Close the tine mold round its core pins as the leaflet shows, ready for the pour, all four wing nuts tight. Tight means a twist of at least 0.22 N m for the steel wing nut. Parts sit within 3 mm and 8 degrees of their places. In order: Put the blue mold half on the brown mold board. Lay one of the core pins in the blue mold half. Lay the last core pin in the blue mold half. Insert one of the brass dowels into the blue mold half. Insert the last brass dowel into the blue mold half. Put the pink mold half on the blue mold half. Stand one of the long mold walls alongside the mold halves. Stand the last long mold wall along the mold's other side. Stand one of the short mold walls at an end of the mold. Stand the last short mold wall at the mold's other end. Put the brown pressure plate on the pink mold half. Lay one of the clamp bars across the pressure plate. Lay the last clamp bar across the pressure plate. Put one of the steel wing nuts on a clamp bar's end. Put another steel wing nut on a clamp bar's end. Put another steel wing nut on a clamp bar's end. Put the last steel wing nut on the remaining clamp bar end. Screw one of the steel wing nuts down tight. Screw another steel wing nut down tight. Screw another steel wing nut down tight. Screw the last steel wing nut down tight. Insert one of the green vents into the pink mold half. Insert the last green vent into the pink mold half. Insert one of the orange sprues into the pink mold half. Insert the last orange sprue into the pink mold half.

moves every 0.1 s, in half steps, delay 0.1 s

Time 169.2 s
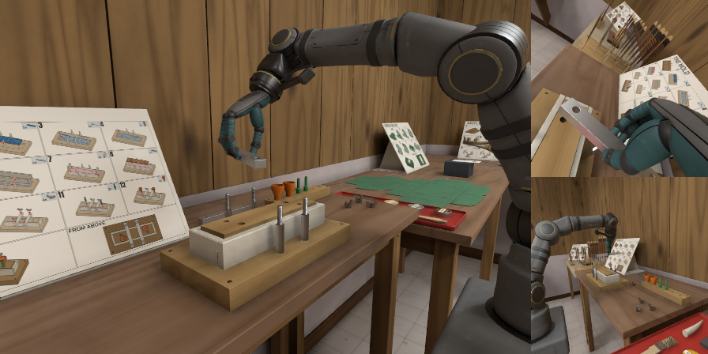C510 R493514388505600491410501456015t513525604i519553605m505553605e574482359

R510572457494444497500e469522491
R506564481494456497500t500518494m500492497
R502542496496474498500
R502520500
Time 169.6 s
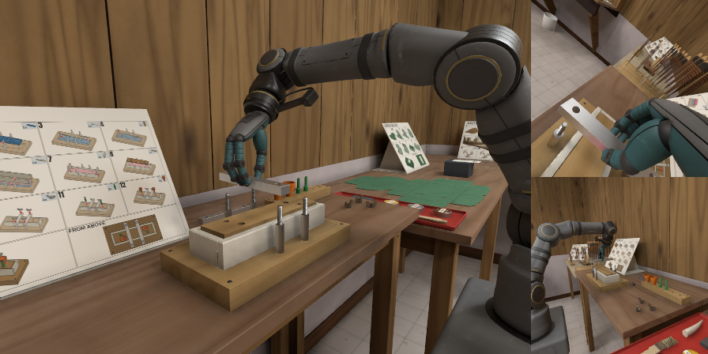C510 R496525378509599491431500428015t512525604i519553605m505553605e570484357

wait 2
R502498502500500500500
hold
R500498502500504502500
R500500502502510502500
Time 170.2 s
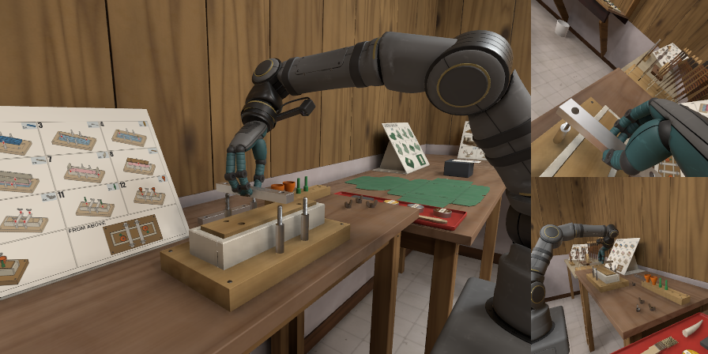C510 R496528378510599491435500424015t512526604i519553605m505553605e568486358

R502504500
R502508500
R502512502
R500512502
